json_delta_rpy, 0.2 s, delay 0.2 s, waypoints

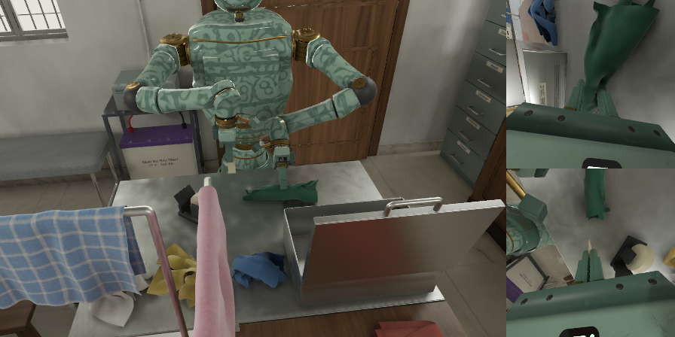R 470 -46 148, 0 0 -100, 100 0 0, 2. L 503 123 46, 76 1 -65, -65 0 -76, 25. Base. Camera 1381 25 769, -81 0 -59, 3 100 -3

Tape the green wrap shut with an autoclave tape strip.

{"right": {"position": {"x": -14.8, "y": 1.3, "z": -2.7}, "rotation": {"roll": 0.1, "pitch": -0.2, "yaw": 0.0}, "grip": 0.00}, "left": {"position": {"x": -3.0, "y": -0.4, "z": -0.7}, "rotation": {"roll": 0.0, "pitch": -11.7, "yaw": 0.0}, "grip": 0.19}}
